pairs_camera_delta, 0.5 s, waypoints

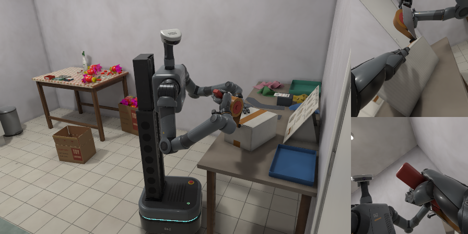R 208 -127 1397, -51 -42 75, 65 -76 1, 0, tips 19 46 118, 24 37 77, 6 34 76, -12 25 72. L 425 -1 1738, 6 100 -6, 0 6 100, 28, tips 58 -103 74, 33 -143 96, 6 -153 102, -22 -144 98. Base. Camera 820, -5 -91 -40

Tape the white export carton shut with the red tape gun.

R: position x=-25 y=+48 z=-12 rotation rx=+7.8 ry=+2.8 rz=-5.1 thumb thumb_x=+2 thumb_y=+11 thumb_z=-3 index index_x=+0 index_y=-3 index_z=-4 middle middle_x=+0 middle_y=-1 middle_z=-4 ring ring_x=+0 ring_y=+2 ring_z=-3 | L: position x=+0 y=+11 z=+9 rotation rx=+3.4 ry=+0.0 rz=+0.9 grip=-15 index index_x=-1 index_y=+10 index_z=+9 middle middle_x=+0 middle_y=+11 middle_z=+11 ring ring_x=+1 ring_y=+9 ring_z=+9 | base forward=+0 left=+0 turn_left=+0.0
